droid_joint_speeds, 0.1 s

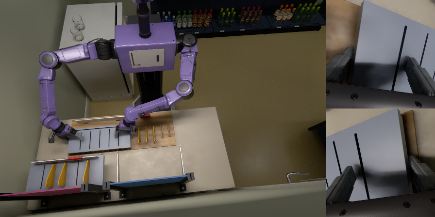R joints 124 81 23 82 123 52 -37, 488 -505 49, 34 38 -86, 0 -91 -40, 94. L joints 81 -5 72 76 46 56 85, 488 -197 48, 34 -38 -86, 1 -91 41, 94. Torso joints 814. Base. Camera 859 12 1205, -42 5 -90, 10 100 1

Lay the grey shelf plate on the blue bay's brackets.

[0.23, 0.11, -0.06, 0.08, -0.26, 0.12, 0.13, 0.00, 0.07, 0.02, 0.03, 0.09, 0.01, 0.06, 0.01, 0.00, 0.000, 0.000, 0.000, 0.00]
